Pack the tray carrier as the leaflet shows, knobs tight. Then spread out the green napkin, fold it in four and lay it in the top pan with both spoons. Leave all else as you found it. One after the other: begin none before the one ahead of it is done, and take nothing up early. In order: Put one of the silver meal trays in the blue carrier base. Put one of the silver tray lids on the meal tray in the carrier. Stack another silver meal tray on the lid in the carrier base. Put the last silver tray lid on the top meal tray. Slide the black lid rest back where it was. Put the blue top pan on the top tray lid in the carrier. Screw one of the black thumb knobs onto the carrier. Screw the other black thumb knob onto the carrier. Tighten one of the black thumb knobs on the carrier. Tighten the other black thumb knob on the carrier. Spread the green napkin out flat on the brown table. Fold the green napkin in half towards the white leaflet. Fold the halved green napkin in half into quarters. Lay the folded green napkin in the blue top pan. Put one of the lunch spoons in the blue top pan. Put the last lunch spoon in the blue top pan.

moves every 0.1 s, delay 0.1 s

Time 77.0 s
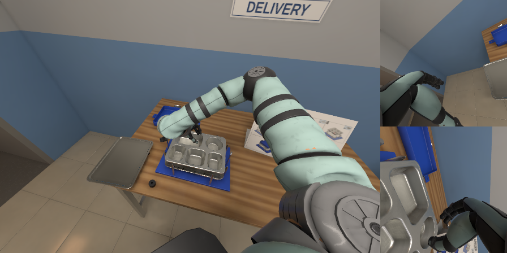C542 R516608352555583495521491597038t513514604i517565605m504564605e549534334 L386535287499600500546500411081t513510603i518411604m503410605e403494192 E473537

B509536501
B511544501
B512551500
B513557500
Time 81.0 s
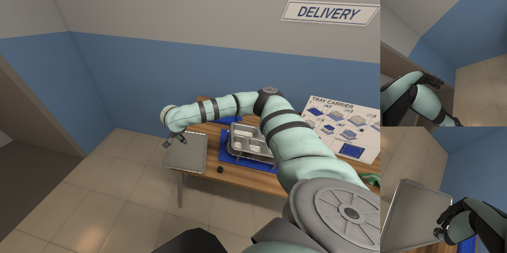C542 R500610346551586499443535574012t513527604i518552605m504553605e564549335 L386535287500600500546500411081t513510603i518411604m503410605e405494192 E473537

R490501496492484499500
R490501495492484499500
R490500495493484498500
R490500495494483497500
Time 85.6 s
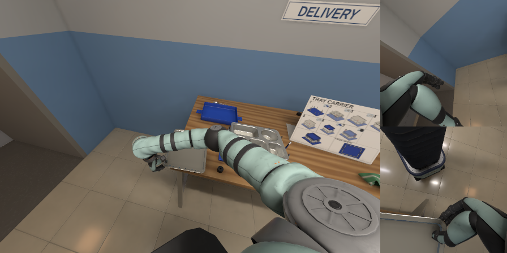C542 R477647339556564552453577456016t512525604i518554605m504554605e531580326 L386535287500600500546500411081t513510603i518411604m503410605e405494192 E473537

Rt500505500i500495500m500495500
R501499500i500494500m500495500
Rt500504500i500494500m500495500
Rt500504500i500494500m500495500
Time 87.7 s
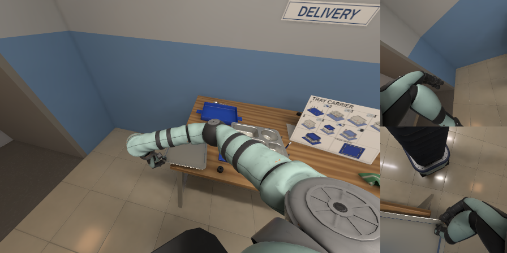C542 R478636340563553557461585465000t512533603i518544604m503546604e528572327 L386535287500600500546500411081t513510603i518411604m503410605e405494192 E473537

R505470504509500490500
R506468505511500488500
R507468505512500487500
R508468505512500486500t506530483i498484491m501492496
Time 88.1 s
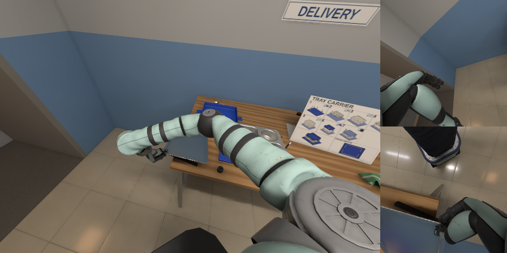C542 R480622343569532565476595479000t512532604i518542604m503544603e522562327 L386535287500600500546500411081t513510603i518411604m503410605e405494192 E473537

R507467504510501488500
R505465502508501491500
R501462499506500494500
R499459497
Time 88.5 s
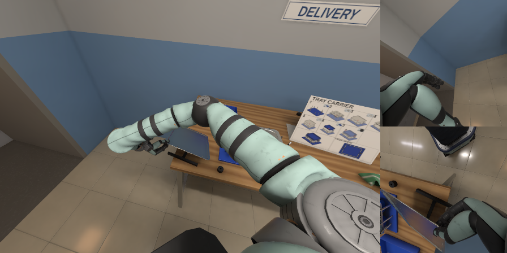C542 R482607344573514567489599491000t513531604i518541603m504544603e517549326 L386535287500600500546500411081t513510603i518411604m503410605e406494192 E473537

R498459496t505532482i498486492
R497459496e495473495
R496460496e495472493
R497462495e493468490
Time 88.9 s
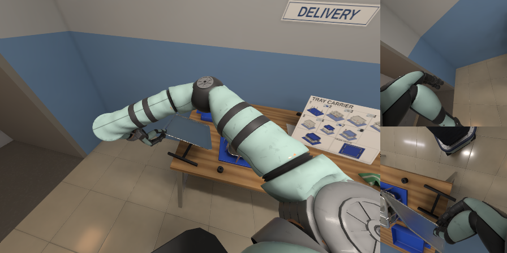C542 R480589343573513567490599491000t513531604i518542603m505544603e516535324 L386535287500600500546500411081t513510603i518411604m503410605e405494192 E473537

R499470496
R499479498i498486493m499494497
R500490499
hold
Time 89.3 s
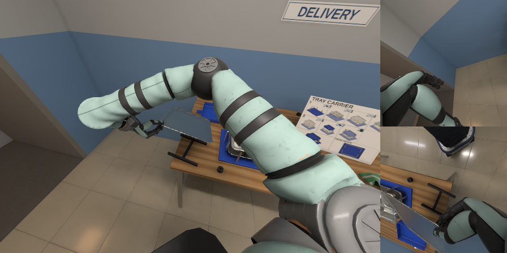C542 R479580342573513567490599491000t513531604i517542604m503543603e516527322 L386535287500600500546500411081t513510603i518411604m503410605e406494192 E473537

R502498500501500499500
hold
R501498499501500499500
B500496494
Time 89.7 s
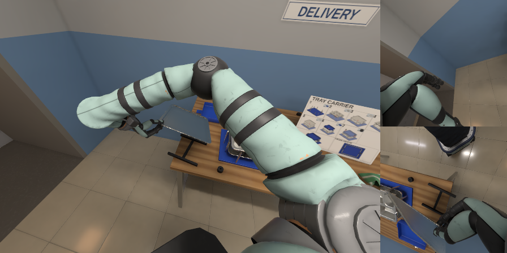C542 R479580342573512567491599492000t513531604i517542604m503543603e516527322 L386535287500600500546500411081t513510603i518411604m503410605e405494192 E473537

R502499499t504533481i499485492m501495498 B500490483
B500483471
B499476460
B499470450
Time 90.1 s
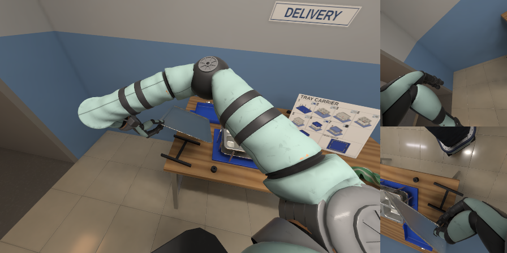C542 R480580342573512567491599492000t512531604i518542603m503544603e518527323 L387536287500600500546500411081t513510603i518411604m503410605e408493193 E473537

B499465441
B498461434
B498458429
B498456426
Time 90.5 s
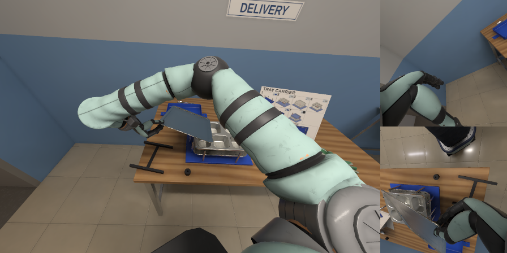C542 R480580342573512567491599492000t512531604i518542603m503544603e517527322 L387535287500600500546500411081t513510603i518411604m503410605e406494192 E473537

B497455424
B497456425
B498458428
B498460433
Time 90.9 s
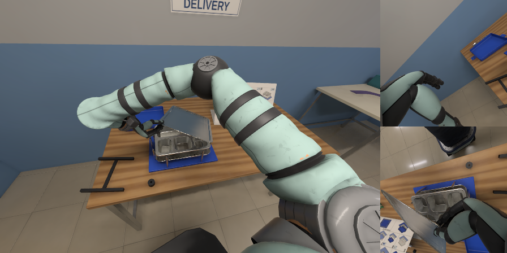C542 R479580341573513567491599492000t512531604i518542603m503544603e515526321 L387535286500600500546500411081t513510603i518411604m503410605e405494191 E473537

B498464439
B499469447
B499475457
B499481468
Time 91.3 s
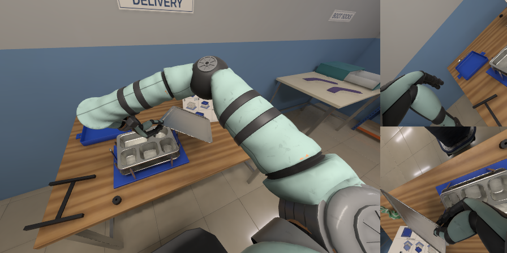C542 R479580341573513567490599492000t512531604i518542603m503544603e515527321 L386535286500600500546500411081t513510603i518411604m503410605e404494191 E473537

B500487479
Ri498486493
hold
hold
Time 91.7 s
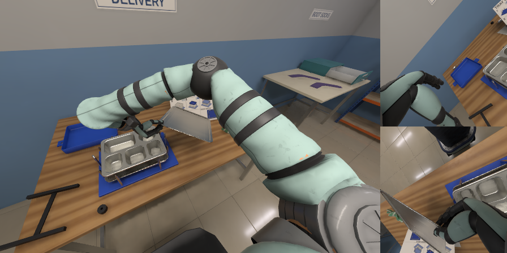C542 R479580341573513567490599492000t512531604i518542604m503544603e514527321 L386535287500600500546500411081t513510603i518411604m503410605e404494191 E473537

hold
hold
hold
R503499500500498500500
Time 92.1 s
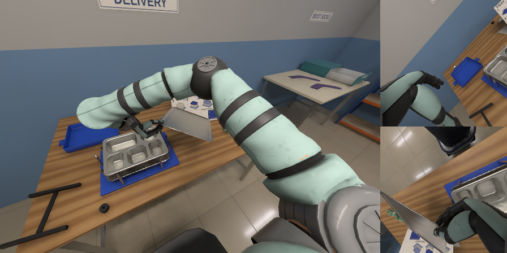C542 R479580342573512567491599492000t512531604i519542604m503544604e516527322 L387535287500600500546500411081t513510603i518411604m503410605e406494192 E473537

R501498499501495499500
R500498499501490499500
R501498498501487499500
R502499499500485499500
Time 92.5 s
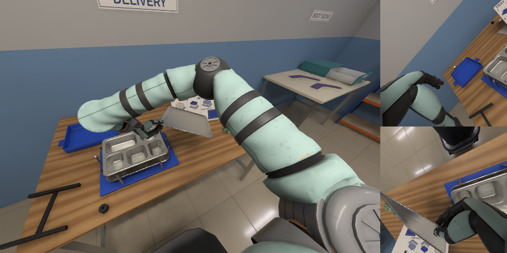C542 R479580342563512577492599491000t512531604i519542604m503545604e518527323 L386535287500600500546500411081t513510603i518411604m503410605e406494192 E473537

R502499500500484499500
R502498500501484500500t505533480
R502499499501484500500
R502499499501484499500e513514509
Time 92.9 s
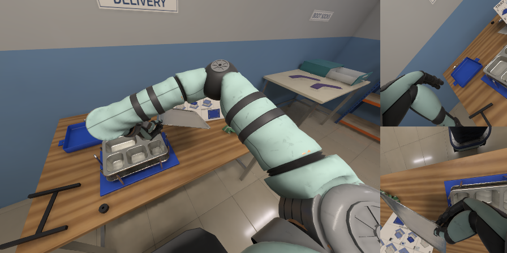C542 R478580342542512590495599489000t512531604i519542604m503545604e524530327 L386535287500600500546500411081t513510603i518411604m503410605e405494192 E473537

R502499500501485499500
R502499500501485499500
R502498500501484499500
R502498500501484499500
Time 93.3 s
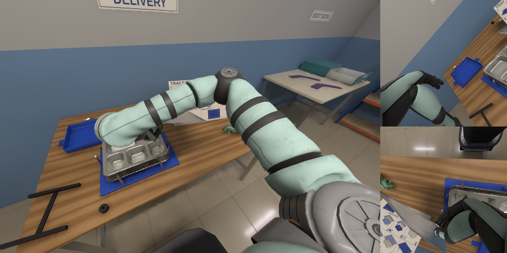C542 R477581343519511597499599489000t512531604i519542604m503545604e531536331 L386535287500600500546500411081t513510603i518411604m503410605e405494192 E473537

R502499500500484499500
R502499501500484499500
R502499501501484500500e522527507
R502499501501484500500
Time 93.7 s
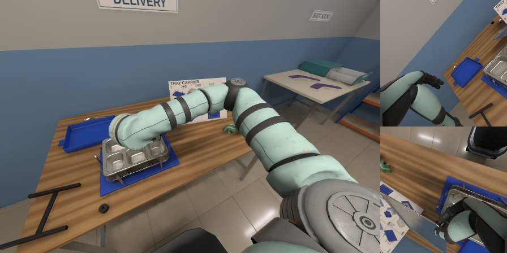C542 R477581343498512599502599488000t512531604i519542604m503545604e537542334 L386535287500600500546500411081t513510603i518411604m503410605e405494192 E473537

R502499501501484500500
R501499500501484499500
R501498500501484499500
R502498501501484500500
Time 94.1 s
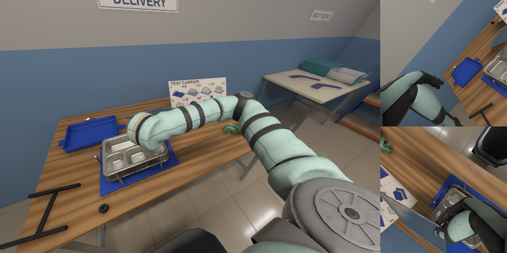C542 R476581343471513595506599489000t512531604i519542604m503545604e549555335 L386535287500600500546500411081t513510603i518411604m503410605e405494192 E473537

R502499502501484500500
R502499502501484500500
R501499501501484500500
R501498501501484500500
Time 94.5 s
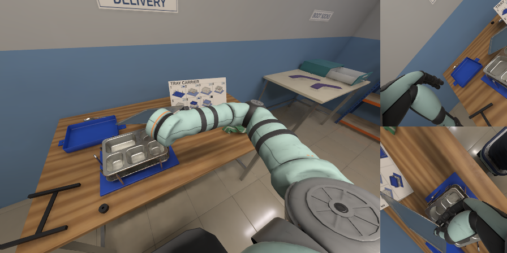C542 R475581344449513585509599490000t512531604i519542604m503545604e559561335 L386535287500600500546500411081t513510603i518411604m503410605e405494192 E473537

R501498501501484500500
R501498501501484500500
R501498502501484500500t505534479m501493497e522509495
R501499502501484500500
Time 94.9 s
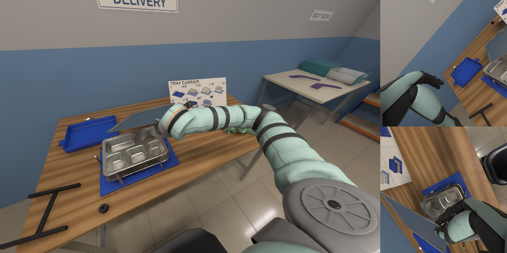C542 R475581345430513570512599493000t512531604i519542604m503545604e569563333 L386535287500600500546500411081t513510603i518411604m503410605e405494192 E473537

R501499502501484500500
R500498502501483500500
R500498502501483500500
R500498502501484501500
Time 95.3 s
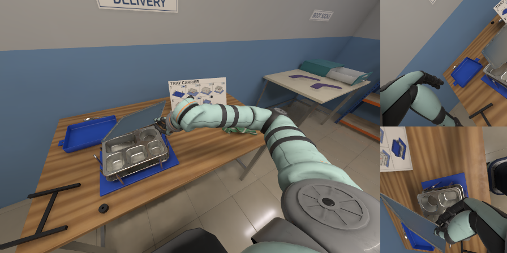C542 R474581346415514550514599497000t513532604i519542604m504545604e577564331 L386535287500600500546500411081t513510603i518411604m503410605e405494192 E473537

R500499502500484501500
R500499502500484500500
R501500501501485500500
R501505501501488502500
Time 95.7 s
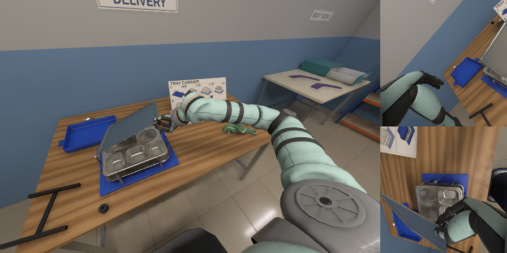C542 R473582346405514528515599500000t512532604i519542604m504545604e582563329 L386535287500600500546500411081t513510603i518411604m503410605e405494192 E473537

R502511500501492503500
R504514499501496503500
R505515499501498504500
R504516498501499505500
